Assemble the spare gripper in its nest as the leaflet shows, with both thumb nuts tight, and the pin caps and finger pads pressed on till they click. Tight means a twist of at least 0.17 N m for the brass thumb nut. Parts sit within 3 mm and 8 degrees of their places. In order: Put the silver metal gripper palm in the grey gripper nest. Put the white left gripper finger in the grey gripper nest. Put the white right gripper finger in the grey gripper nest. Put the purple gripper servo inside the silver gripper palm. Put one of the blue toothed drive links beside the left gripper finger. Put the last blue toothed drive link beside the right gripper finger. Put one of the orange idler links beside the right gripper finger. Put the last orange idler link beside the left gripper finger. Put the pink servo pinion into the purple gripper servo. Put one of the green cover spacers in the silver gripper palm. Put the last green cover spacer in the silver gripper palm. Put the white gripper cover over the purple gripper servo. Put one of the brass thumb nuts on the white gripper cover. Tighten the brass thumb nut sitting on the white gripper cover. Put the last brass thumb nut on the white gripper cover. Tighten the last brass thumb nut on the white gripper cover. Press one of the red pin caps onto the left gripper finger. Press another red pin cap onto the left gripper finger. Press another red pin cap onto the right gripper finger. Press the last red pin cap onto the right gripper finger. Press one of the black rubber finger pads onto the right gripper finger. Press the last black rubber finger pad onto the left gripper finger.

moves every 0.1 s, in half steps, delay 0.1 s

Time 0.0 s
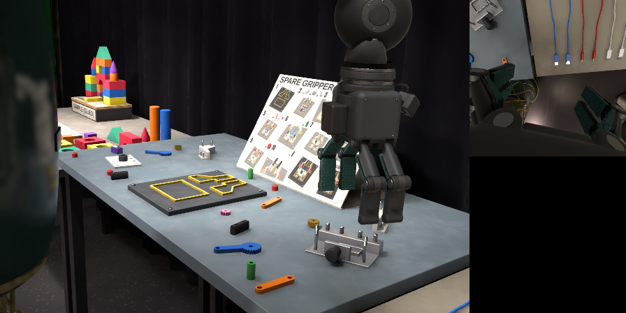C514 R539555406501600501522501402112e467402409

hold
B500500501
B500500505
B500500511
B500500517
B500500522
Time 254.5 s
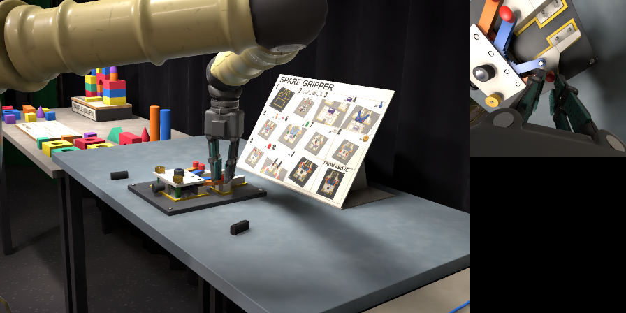C514 R495585544499600500596501472019e515496430

R498444542500526500500
R499458573498546500500e504472570
R496480599498562500504e506480599
R498496611500568500500e504486611
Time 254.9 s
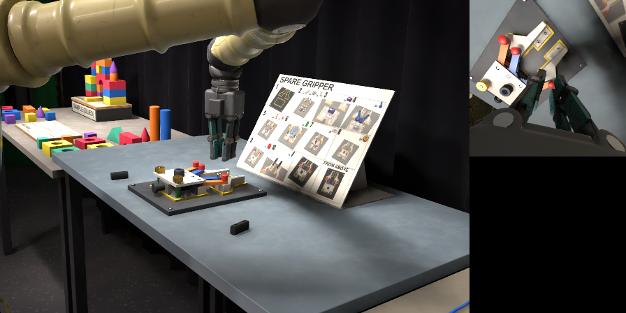C514 R494575555499600499585501448019e515490438

R498498609500568500500e500490610
R501500606500568498500e495490607
R503500608502568498503e489490604
R507502609502568498500e486494601
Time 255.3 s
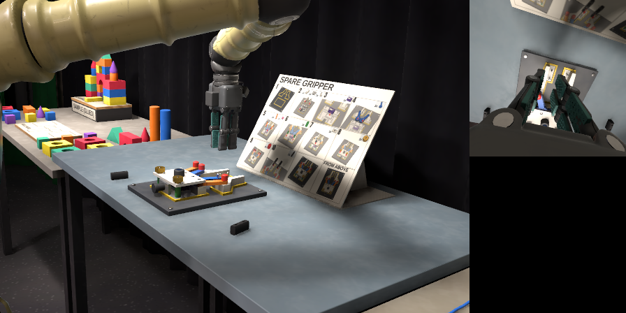C514 R494574579499600499548500412025e515487462

R513502606500570498500e482494600
R517500605500570498500e478496598
R519500605502568498504e477504595
R526502604502568498500e473506593
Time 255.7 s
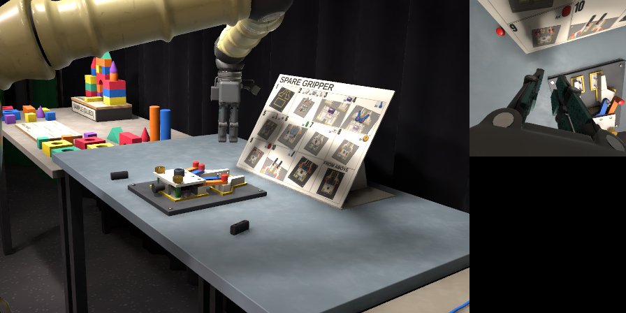C514 R497575602499600499498499400028e511486485

R530502605502568498500e468508596
R532502605501568496500e462510597
R530508601501568496500e460520596
R527530588502558498500
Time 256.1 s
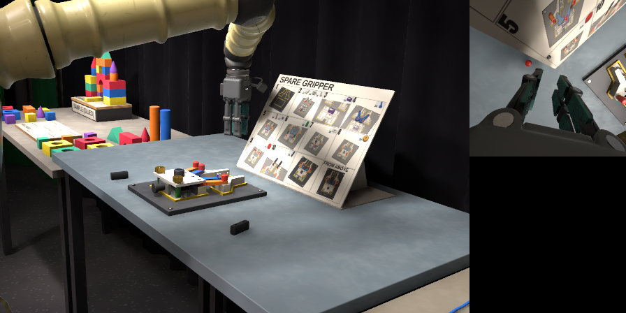C514 R503575626499600499449499414030e503488507

R522554569502546498503
R515562539500528498500
R505558515503512496500e496536520
R504542503
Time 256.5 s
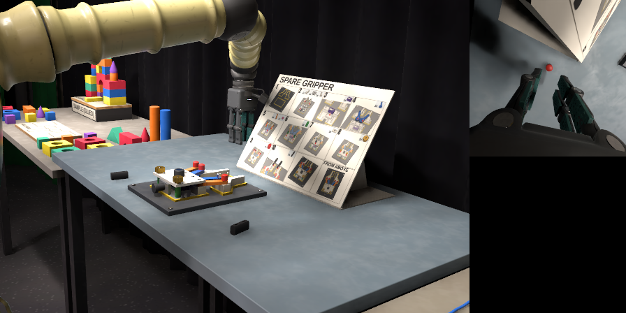C514 R507586638499600499426499433033e496496523

R500524498
R500510500
hold
R500502498
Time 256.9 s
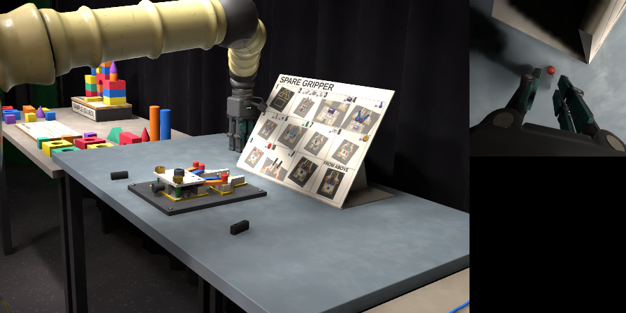C514 R507591638500600501426500433033e496499523

hold
hold
hold
hold
R502508498
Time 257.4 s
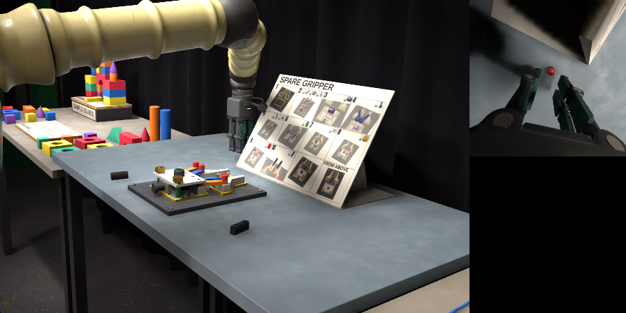C514 R507591638500600501426501433033e497499523

R502516498498500500500
R500524498
R498526500
R500522500
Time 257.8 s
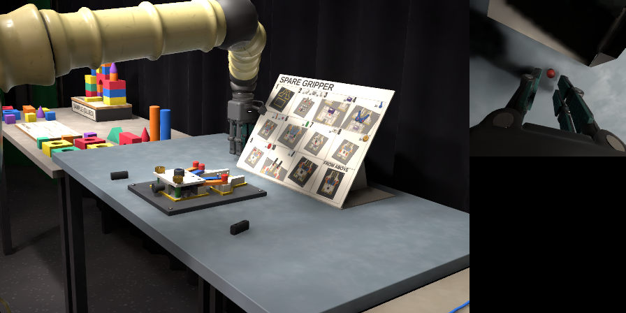C514 R507594638500600500426500433033e496501524

R500514500
hold
hold
R500500500500500500489
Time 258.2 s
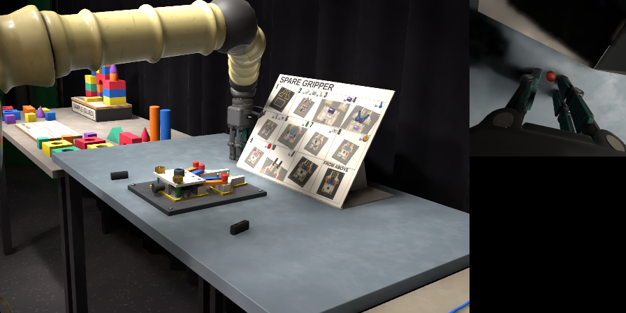C514 R507597638500600500426500433033e496502524

R500500500
hold
hold
R498498500500500500478
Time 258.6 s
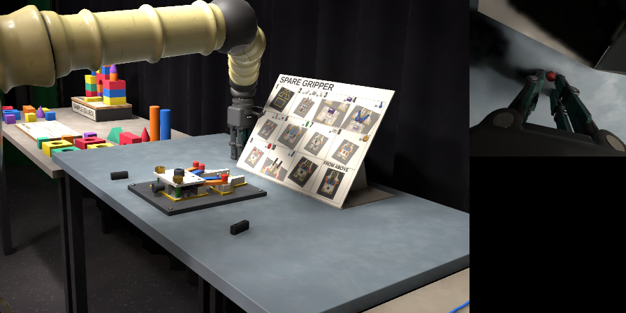C514 R507597638500600500426500433022e496503524

hold
R500500500
hold
hold
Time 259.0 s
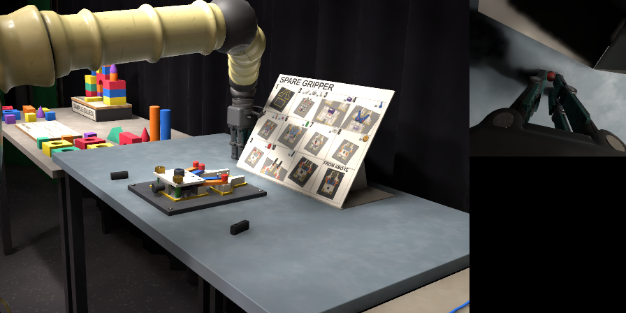C514 R507597638500600500426500433015e496502524

hold
R500482500e503496496
R500458500e503486494
R498426498e502464490
R494406489498498502500e502446480
